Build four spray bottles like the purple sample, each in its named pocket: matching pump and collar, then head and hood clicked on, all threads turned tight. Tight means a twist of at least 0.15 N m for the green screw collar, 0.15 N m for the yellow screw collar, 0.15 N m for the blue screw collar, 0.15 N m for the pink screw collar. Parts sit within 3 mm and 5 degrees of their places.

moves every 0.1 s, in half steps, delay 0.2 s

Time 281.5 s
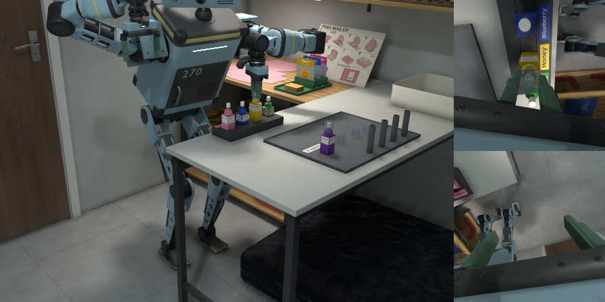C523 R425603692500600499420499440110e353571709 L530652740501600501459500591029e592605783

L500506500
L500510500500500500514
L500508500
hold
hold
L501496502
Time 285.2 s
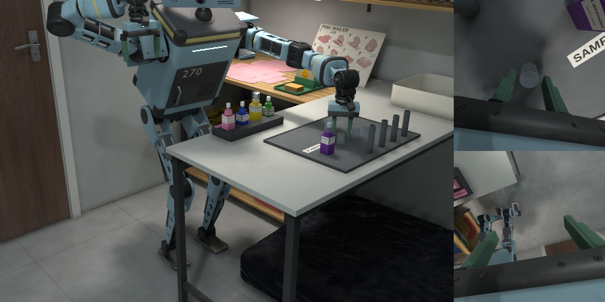C523 R425603692500600499420499440110e353571709 L608678694500600502401500516043e574615761

hold
hold
hold
L500500500500500500477
hold
hold
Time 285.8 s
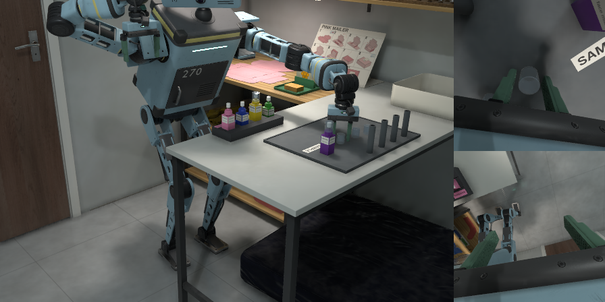C523 R425603693500600499420499440110e353571709 L608681694500600502401500516043e573616761

hold
hold
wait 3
L496480504
L488460511
L479458522500498500500
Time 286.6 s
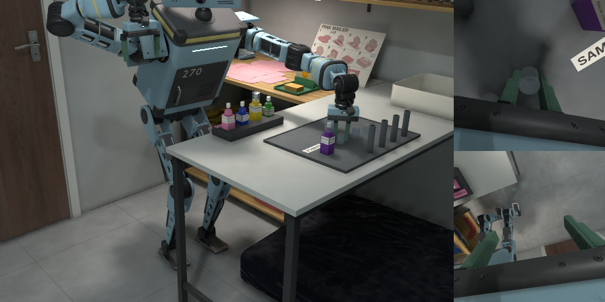C523 R425603692500600499420499440110e353571709 L608680694500600502401500516029e573616761

L468468530
L463472534
L455470540501498502500
L445468550501496502500
L435468557
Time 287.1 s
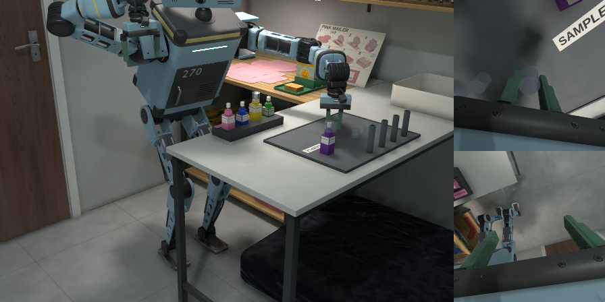C523 R425603692500600499420499440110e353571709 L601671701501600501401501515029e586613774

L426466566500498500500e534484563
L420464572501496502500e529480557
L415464576501496502500
L415464576501496502500
L414462574501496502500
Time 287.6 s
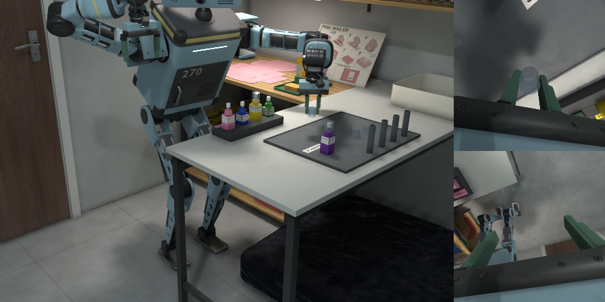C523 R425603693500600499420499440110e353571709 L581661719501600501401501511029e596609791

L413462577501496502500
L415464576501496502500
L416466574503496501500
L421472569503496501500e501478506
L429482563
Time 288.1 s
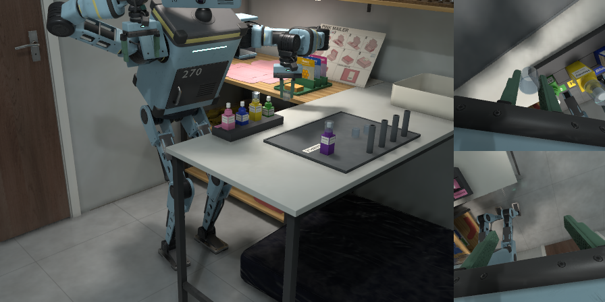C523 R425603693500600499420499440110e353571709 L558651740501600500400501507029e600606802

L449498546501498502500
L469512527
L485512510
L495506503
hold
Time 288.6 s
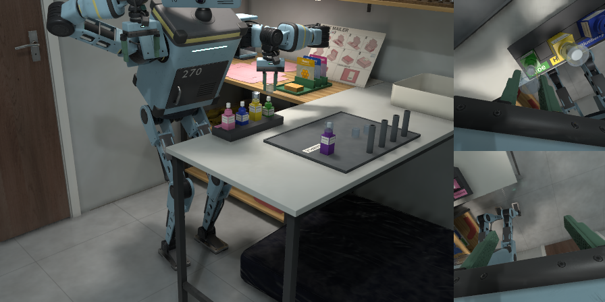C523 R425603693500600499420499440110e353571709 L544650752501600501400501505029e600603804

hold
L499518498505500502500
L499534498509500504500
L501542497511500504500
L502538499511502504500
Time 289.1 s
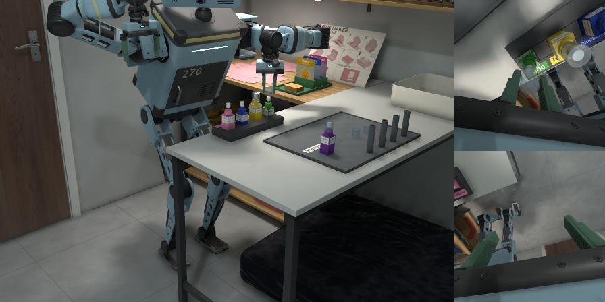C523 R425603693500600499420499440110e353571709 L544653752500600504400500505029e600605803

L500526500506518504500
L498514501500542504500
L500508500496574506500e502502504
L500504500495600507500e502500504
L501504502491612504500
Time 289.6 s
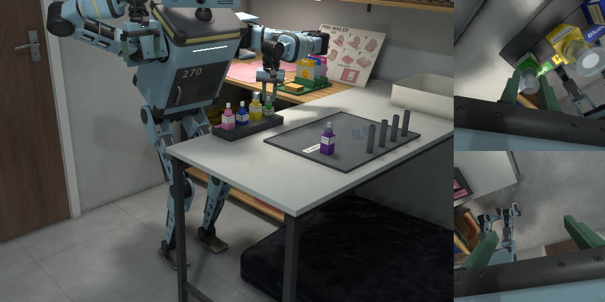C523 R425603692500600499420499440110e353571709 L544660752498600509404495527029e599610801

L501504502487608502500
L500502500489568501500
hold
hold
L500500500500500500500
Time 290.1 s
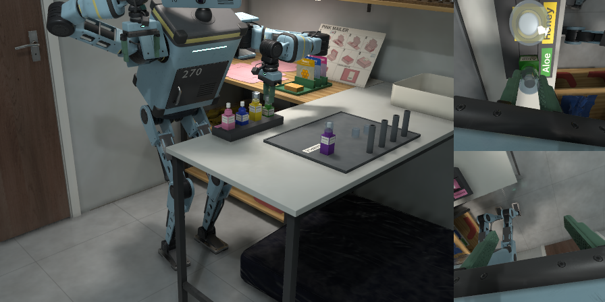C523 R425603693500600499420499440110e353571709 L544661752500600503454497589029e600611803

hold
L500502500
L500506500499500498500
L500512500497500499500
L500520500497500499500
L500528500e498510501
L500532500e498512501
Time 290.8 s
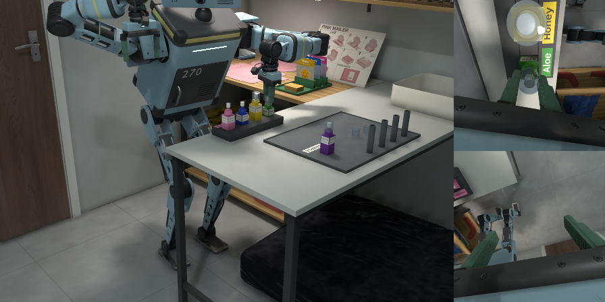C523 R425603693500600499420499440110e353571709 L544661752500600501455499589029e600611804

L502536499e499514503
hold
L502532499
L500520500501506502500
L500506500500516500500
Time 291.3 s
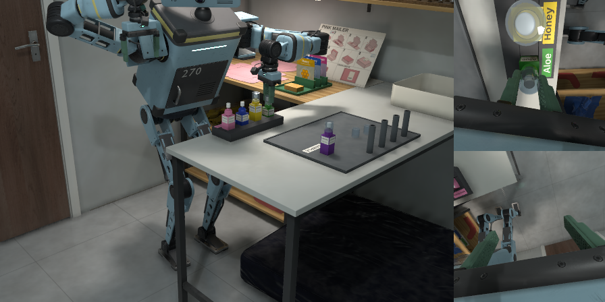C523 R424603693500600499420499440110e353570709 L544661752501600501455500589029e600611804

L500502500500538500500
L500500500500554500500
L502496499500540500500
L500490500
hold
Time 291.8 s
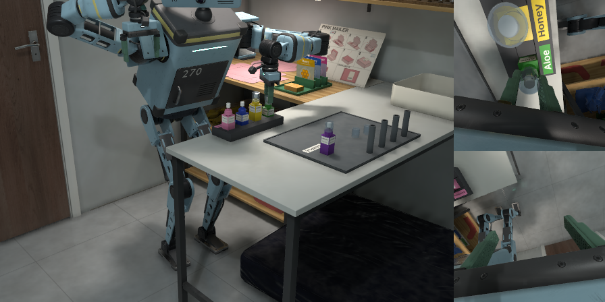C523 R425603692500600499420499440110e353570709 L544661752500600501477499597029e600611804

L500494500
hold
hold
L500506500
L500512500500500500514
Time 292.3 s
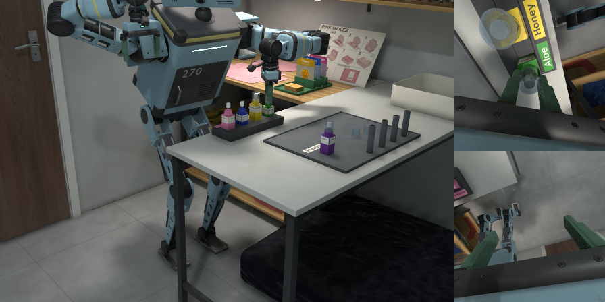C523 R425603692500600499420499440110e353570709 L544660752500600501484499599029e600610804

hold
hold
hold
L500496500
L500478500
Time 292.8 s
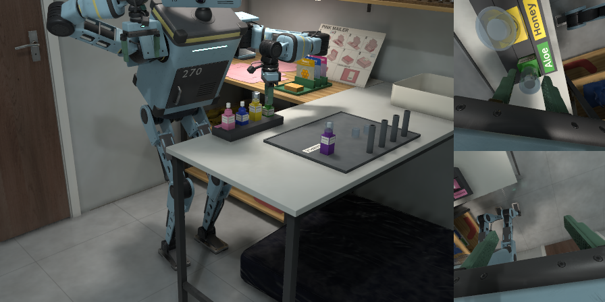C523 R425603693500600499420499440110e353570709 L544661752500600501484499599043e600611804

L504458498500498500500
L523446488500492500500e504466509
L548448476500482500500
L574470460500472500500
L594498451500466500500
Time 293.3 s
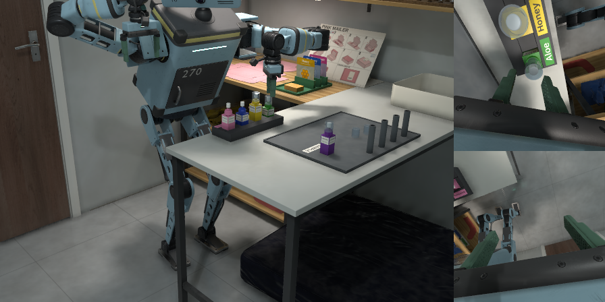C523 R425603692500600499420499440110e353570709 L548652750500600501480499598043e600606804

L603516446500464500500
L601524447500464500500
L601526447500464500500e498506492
L601526447499462498500e496502484
L600526445499462498500
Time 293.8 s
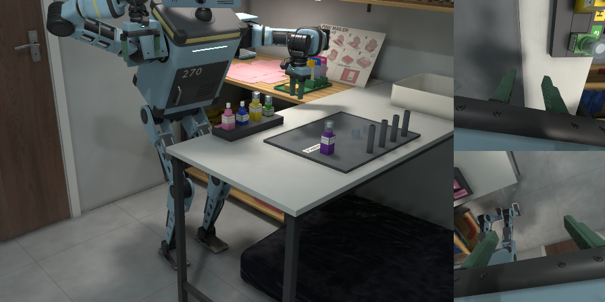C523 R425603693500600499420499440110e353571709 L573653737499600502450498586043e601607807

L600526445499464498500
L601526447499464498500
L601526447501464497500
L595528448501466497500
L588526451499468498500
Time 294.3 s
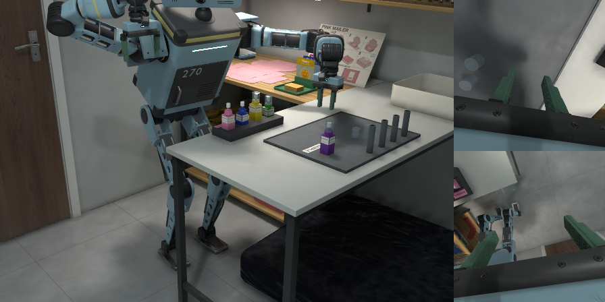C523 R425603693500600499420499440110e353570709 L601660723499600502423498564043e599608800

L578526459499472498500
L564526463498476496500
L554528469498480496500
L537530479499486498500
L521532487499492498500
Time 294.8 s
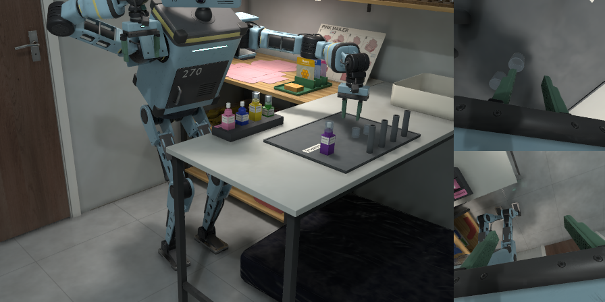C523 R425603693500600499420499440110e353570709 L622666712499600502409499541043e591610782

L510522493
hold
hold
hold
L500520500
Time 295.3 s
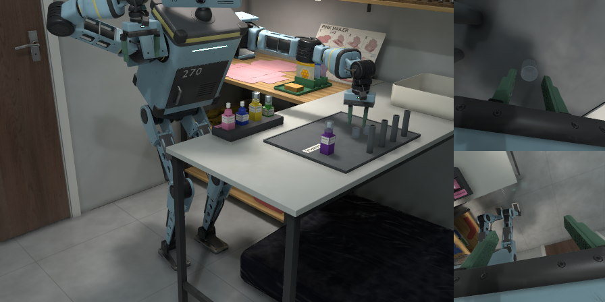C523 R425603693500600499420499440110e353570709 L626671709500600501407500536043e585612774

L500538500
L499542498
L500532500
L500520500
L500512500
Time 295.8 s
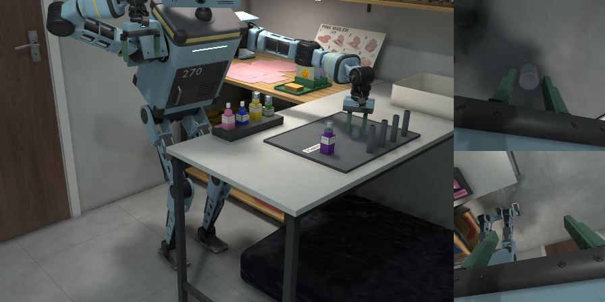C523 R425603692500600499420499440110e353570709 L626678709500600501407500536043e584615773

hold
hold
L500500500502500499477
hold
hold
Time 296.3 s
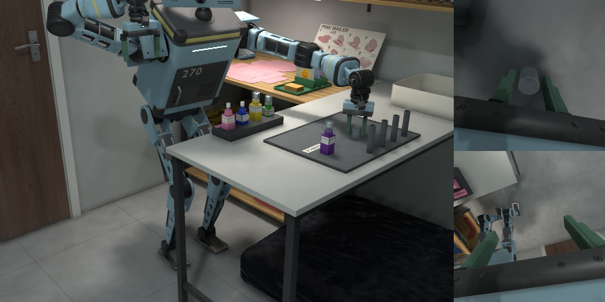C523 R425603692500600499420499440110e353570709 L626681709500600501407500536041e584617772

hold
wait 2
L494480501
L483460502
L462456505
L442462509
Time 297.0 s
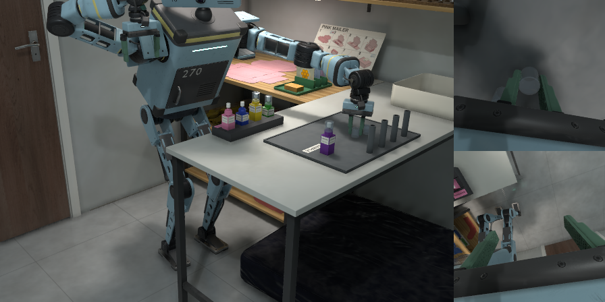C523 R425603692500600499420499440110e353570709 L626679709501600502407500536029e584616773

L428464512499498503500
L409466515
L394468515501498502500
L387468516
L386468517500498500500e510484520
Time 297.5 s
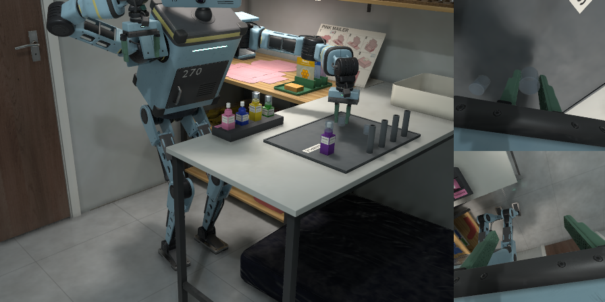C523 R425603693500600499420499440110e353570709 L609669712501600501406500535029e593612786

L388468518
L387468516501498502500
L386468517
L386470517501498502500
L387468516
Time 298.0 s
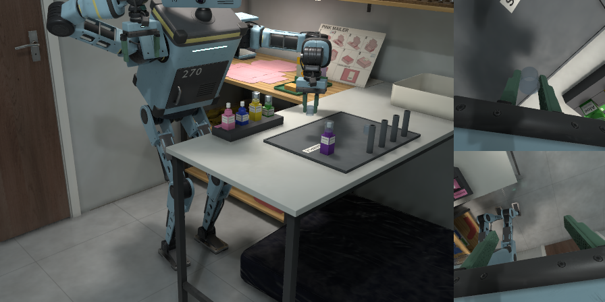C523 R425603693500600499420499440110e353571709 L578660717502600501406501534029e595609790

L387468516
L386468517501498502500
L388470518
L388472518500498500500
L390474517e461478444
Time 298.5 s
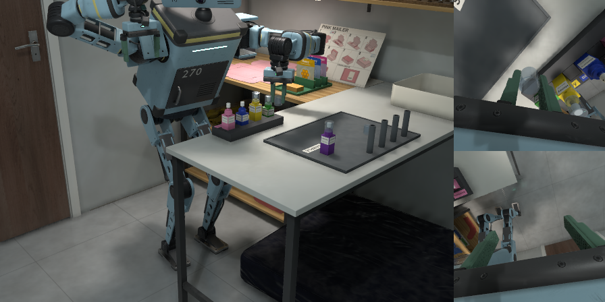C523 R425603693500600499420499440110e353570709 L548651721501600501405501532029e591606782

L400480515e461478448
L418492515501498502500
L446508509
L470516504
L489512501
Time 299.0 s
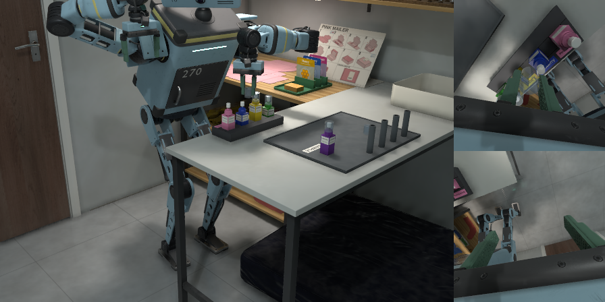C523 R425603692500600499420499440110e353570709 L520645726502600501405501531029e582601769

hold
hold
L500516500504500500500
L499534503511500499500
L498542501513500500500
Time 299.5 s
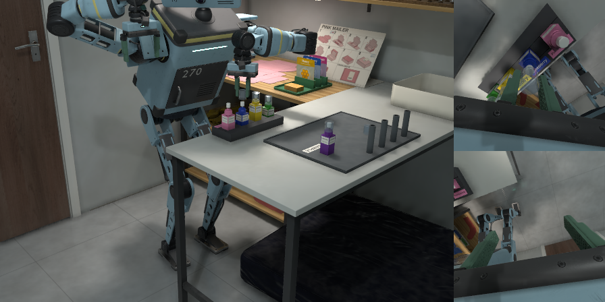C523 R425603693500600499420499440110e353570709 L517648726501600501405501531029e580603767

L499540498511504499500
L500528500505520502500
L500514500502540504500
L501506502499572507500
L501504502500600509500
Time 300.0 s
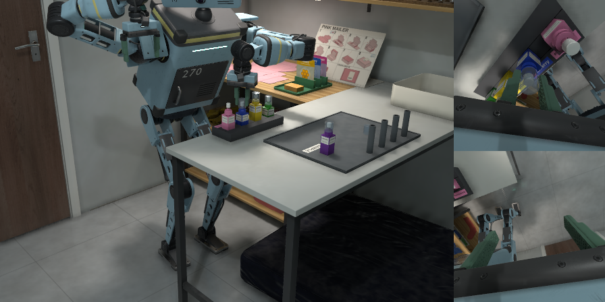C523 R425603692500600499420499440110e353571709 L516657727501599510407498536029e578608765

L501504502493612508500
L500504500487608506500
L500502500490568503500e509496509
hold
hold
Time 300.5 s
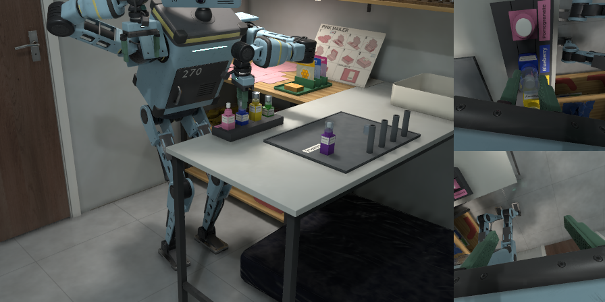C523 R425603692500600499420499440110e353571709 L516658727502600504469496595029e579610766

hold
L500506500498500501500
L500512500496500500500
L501520502
L501528502500500500500
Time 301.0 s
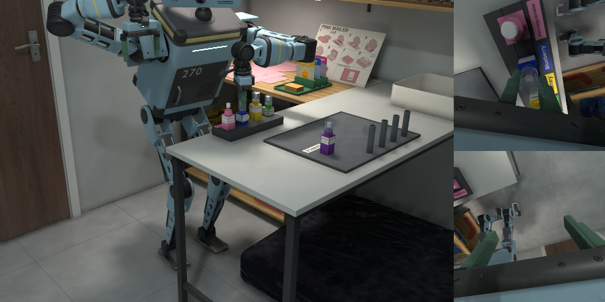C523 R425603693500600499420499440110e353570709 L516659727501600501479499598029e580610767

L500532500
L500534500
hold
L500532500
L500518500501508502500
L500506500501518502500
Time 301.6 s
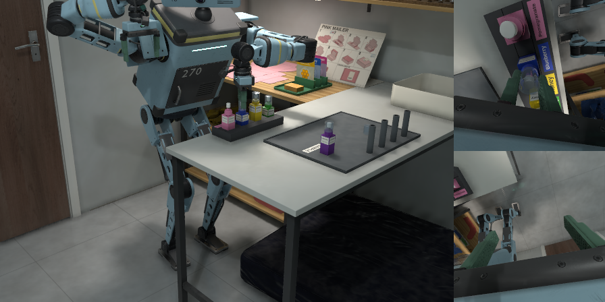C523 R425603693500600499420499440110e353570709 L516659727502600500479500598029e580610767

L500502500500538500500
L500500500500552500500
L500494500500540500500
L500490500
L500488500
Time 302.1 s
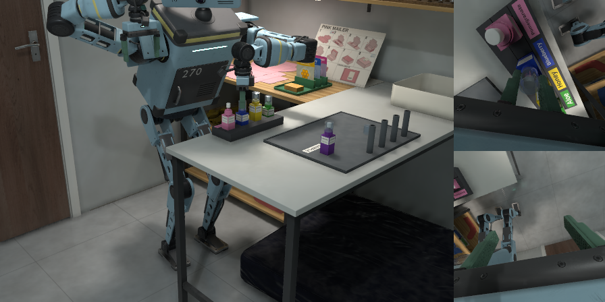C523 R425603693500600499420499440110e353570709 L517659727501600501506499600029e580610767

hold
hold
hold
L500506500
L500512500500500500514
hold
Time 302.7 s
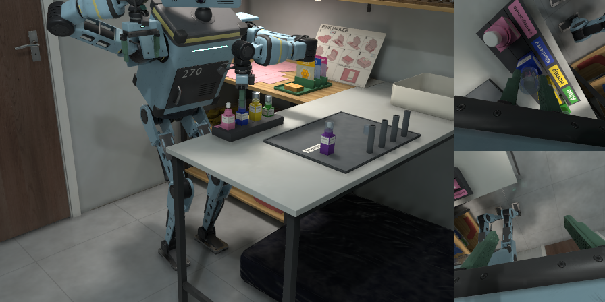C523 R425603692500600499420499440110e353570709 L517657727501600501510499599029e580609767

hold
hold
L500498500
L498480501
L501458502
L516440501
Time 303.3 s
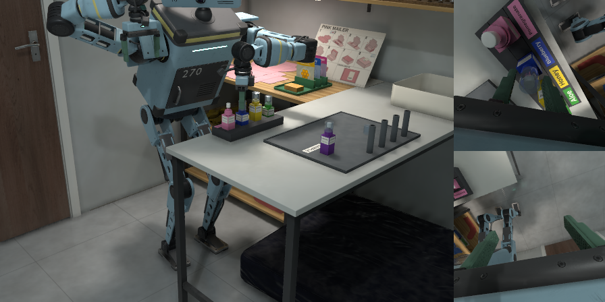C523 R425603693500600499420499440110e353570709 L517658727501600501510499599043e580610767

L536432500
L563440497e531458538
L589454498e539452556
L602466498e541462564
L602476498
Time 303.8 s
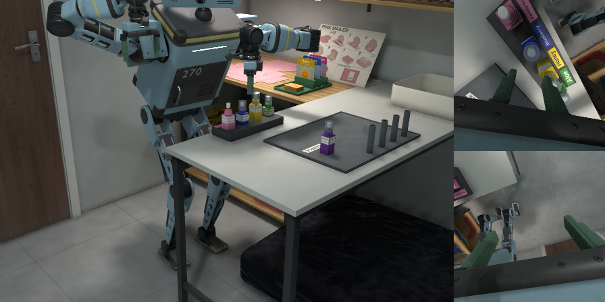C523 R425603692500600499420499440110e353571709 L527643727501600501510499599043e584601772

L595486497
L584494498
L560506499
L536514500
L517510498
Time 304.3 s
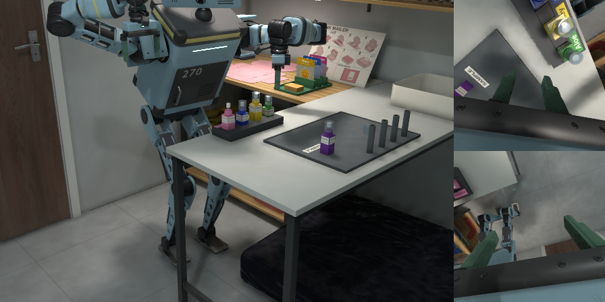C523 R425603692500600499420499440110e353571709 L552638726501600501510499599043e593597787

hold
hold
hold
B502501497
B506504489
L500502500 B508506483
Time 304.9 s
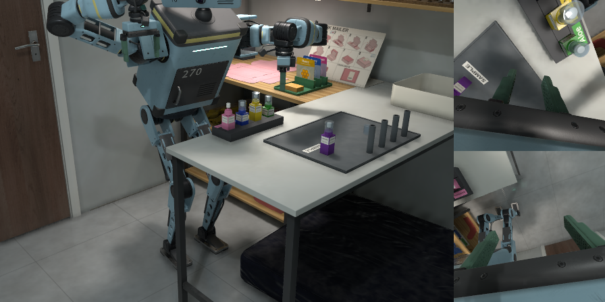C523 R425603693500600499420499441110e353571709 L555640726501600501510499599043e595598789

B506505487
hold
hold
hold
hold
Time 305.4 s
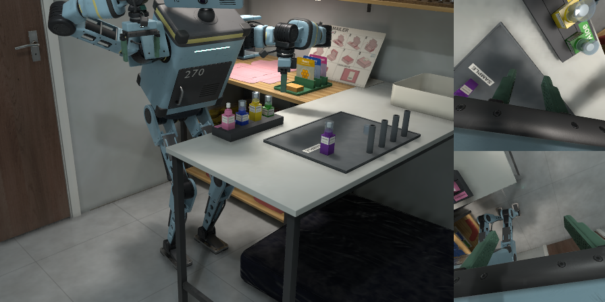C523 R424603693500600499418499443110e353571712 L555640722501600501514499599043e597598783

hold
L518492500500494500500
L539486498500486500500
L567498495500476500500
L589518495500470500500
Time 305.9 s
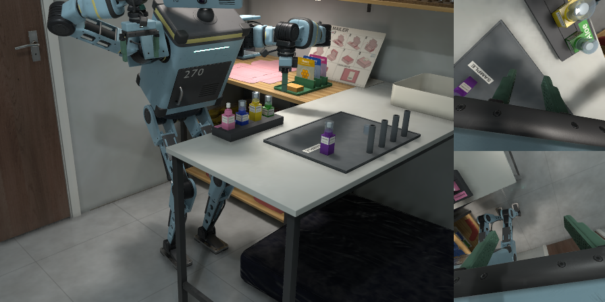C523 R424603693500600499418499443110e353571712 L558639722501600501511499599043e597598784

L603532495500466500500
L609538494500462500500
L611540493500462500500
L609540494500462500500
L609540494499462498500
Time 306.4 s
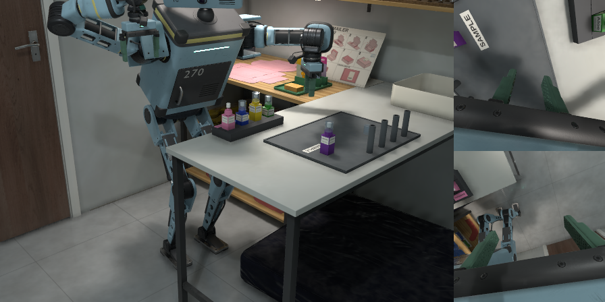C523 R424603693500600499418499443110e353571712 L583645720500600502480498598043e601602792

L609540494499462498500
L606540493499462498500
L606540493499462498500
L606542493500464500500
L604542493500464500500
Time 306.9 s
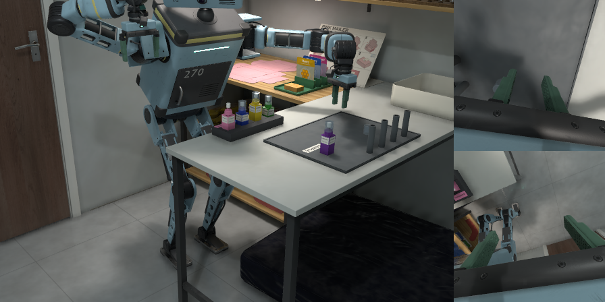C523 R424603693500600499418499443110e353571712 L613656719500600502446498584043e602606794

L590544493499468498500
L575542494499474498500
L554538495499482498500
L530536496499490498500
L510524497
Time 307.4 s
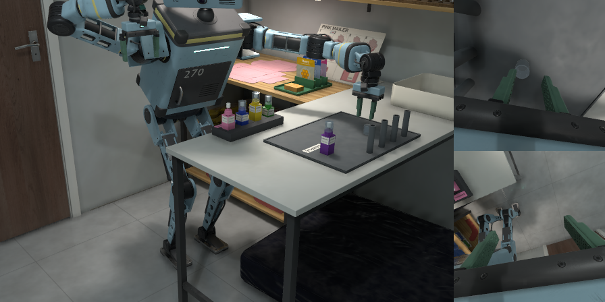C523 R424603693500600499418499443110e353571712 L637668718499600502424498565043e597610783

L503508496
hold
hold
hold
hold
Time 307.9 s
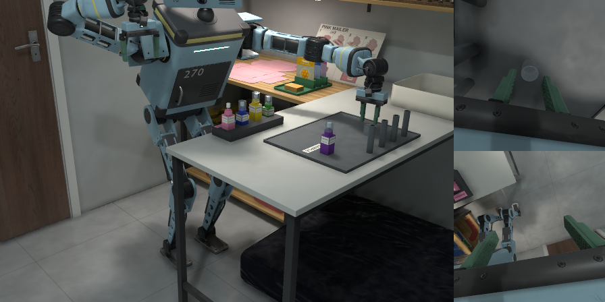C523 R424603693500600499418499443110e353571712 L640672718500600502422499563043e595612779

L500518500
L498536501
L498542501
L500534500
L500520500
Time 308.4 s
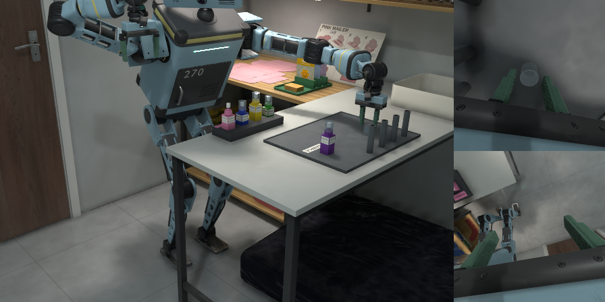C523 R424603693500600499418499443110e353571712 L640677718500600502423499563043e594614779

L500510500
hold
hold
L500500500500498500477
hold
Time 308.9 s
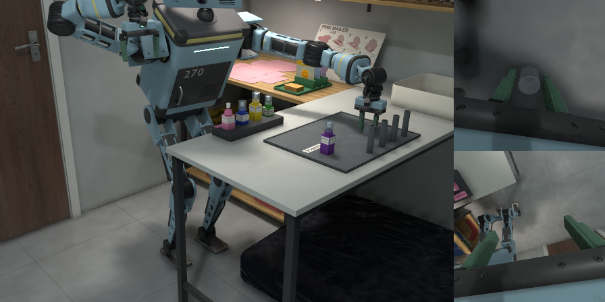C523 R424603693500600499418499443110e353571712 L640681718500600502423499563043e594617778

hold
hold
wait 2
L493480499
L481462498
L457456499
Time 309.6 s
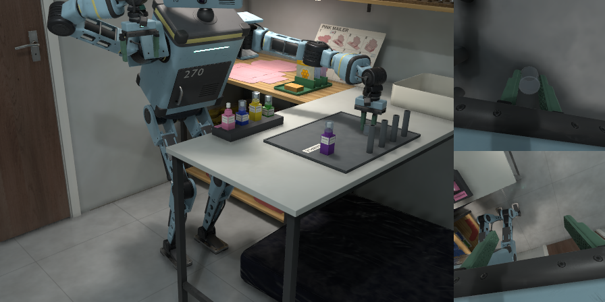C523 R424603693500600499418499443110e353571712 L640680718500600502422499563029e594617778

L430460499500498500500e528480551
L411462498e523478546
L395468497501498502500
L386470497501496502500
L385472498
